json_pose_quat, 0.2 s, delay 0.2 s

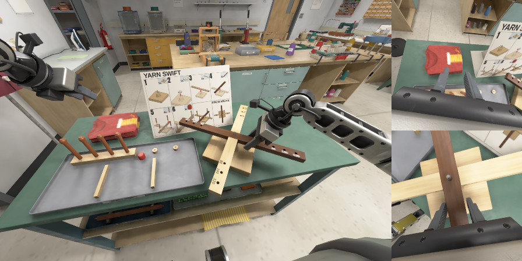R 409 -292 88, 23 30 -92, 80 -60 0, 46. L 574 245 260, 63 -16 -76, -24 -97 0, 36. Base. Head -13 43. Camera 121 -18 462, 72 -16 -68, -22 -98 0
{"right": {"position": [0.409, -0.292, 0.088], "rotation": [0.087, -0.879, -0.436, -0.174], "gripper": 0.046}, "left": {"position": [0.574, 0.245, 0.260], "rotation": [0.042, 0.931, -0.111, 0.345], "gripper": 0.036}, "base": [0.000, 0.000, 0.000], "head": [-0.219, 0.745]}

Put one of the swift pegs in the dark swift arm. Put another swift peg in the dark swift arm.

{"right": {"position": [0.412, -0.281, 0.120]}, "left": {"position": [0.564, 0.257, 0.242], "rotation": [0.036, 0.931, -0.095, 0.350]}, "head": [-0.218, 0.744]}
